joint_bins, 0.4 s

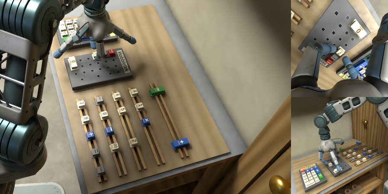R joints -13 -51 23 95 0 62 -40, 403 399 66, 0 0 -100, -23 97 0, 31, tips 0 -25 157, 122 0 140, 0 25 158, -123 0 139. Torso joints 529. Camera 406 -337 865, 14 56 -82, 99 -10 10

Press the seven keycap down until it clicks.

136 125 124 140 128 120 123 49 128 128 128 128 128 128 128 128 128 127 128 127 128
